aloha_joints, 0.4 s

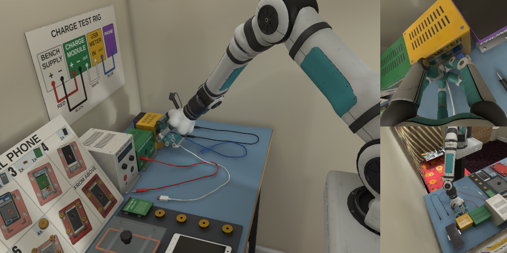R joints 40 49 90 82 30 65, 709 -369 44, 70 4 -72, -72 -5 -70, 3, tips 0 1 127, 18 -6 147, 8 11 132, -12 9 133, -18 -6 146. Torso joints 647. Base. Camera 272 520 647, 30 -81 -50, -94 -33 -4
[0.700, 0.863, 1.564, 1.437, 0.515, 1.134, 0.02, 0.000, 0.001, 0.127, 0.018, -0.006, 0.147, 0.008, 0.011, 0.132, -0.012, 0.009, 0.133, -0.018, -0.006, 0.146, 0.647, 0.000, 0.000, 0.000]

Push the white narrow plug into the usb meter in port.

[0.691, 0.872, 1.549, 1.464, 0.508, 1.130, 0.00, 0.000, 0.001, 0.126, 0.018, -0.006, 0.147, 0.006, 0.008, 0.131, -0.008, 0.004, 0.130, -0.018, -0.006, 0.147, 0.647, 0.000, 0.000, 0.000]
